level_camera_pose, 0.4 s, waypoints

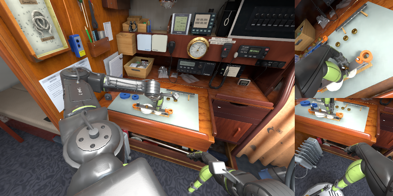R 155 467 165, -51 86 5, 29 12 95, 96, tips 15 -12 123, 21 106 124, 4 106 125, -13 107 122, -28 104 102. L 67 479 509, 0 100 0, -30 0 -95, 7, tips 15 -34 124, 24 -54 125, 6 -58 125, -10 -43 56, -22 -42 51. Base. Head 59 38. Camera 530, 0 62 78, 100 0 0
R539617291449586505529512595096t500500500i500500500m500500500r500500500l500500500 L517620377500600500470500405007t500500500i500500500m500500500r500500500l500500500 B500500500 E500500

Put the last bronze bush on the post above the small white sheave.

L517620377500600500470500405005t500501500i500499500r500501500l501500500
